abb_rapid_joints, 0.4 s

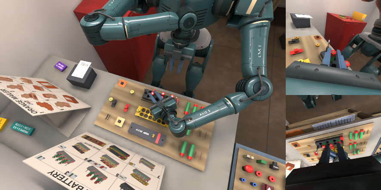R joints 97 5 -89 125 -98 96 -60, 286 33 182, 28 0 -96, 1 100 0, 23. L joints 62 21 -81 69 -39 80 -98, 395 -34 93, -62 -73 -29, -76 65 0, 17. Torso joints 398. Base. Camera 663 97 701, -37 -26 -89, -38 92 -11
T_ROB_R: MoveAbsJ [96.7,5.3,-88.5,125.0,-97.7,96.0,-60.1], vmax, fine, tool0;
T_ROB_R: g_MoveTo 22.8;
T_ROB_L: MoveAbsJ [62.0,21.0,-80.8,68.6,-39.4,80.1,-97.9], vmax, fine, tool0;
T_ROB_L: g_MoveTo 16.8;
Set_torso [398.1];
Set_base [0.0,0.0,0.0];

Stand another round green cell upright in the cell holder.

T_ROB_L: MoveAbsJ [61.7,20.8,-80.9,68.0,-39.5,80.1,-98.3], vmax, fine, tool0;
T_ROB_L: g_MoveTo 0.0;
Set_base [-0.2,0.0,0.0];
